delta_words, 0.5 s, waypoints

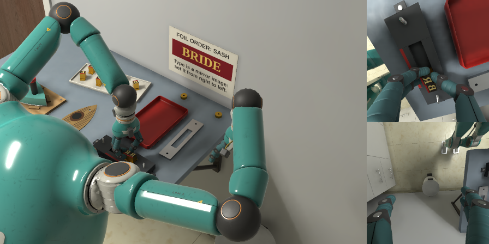R 174 987 870, 0 100 0, -80 0 61, 126, tips 0 -75 146, 12 74 147, -12 74 147. L -151 1161 1088, -2 100 -2, 88 2 48, 7, tips 0 13 144, 12 -4 143, -12 -16 147. Base. Camera 1207, 2 68 73, 100 -3 0

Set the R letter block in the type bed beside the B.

R right 0 L right 1 down 3 tipnear 1 tipleft 1 close 7t500493498i500501500m500510496 B500500500
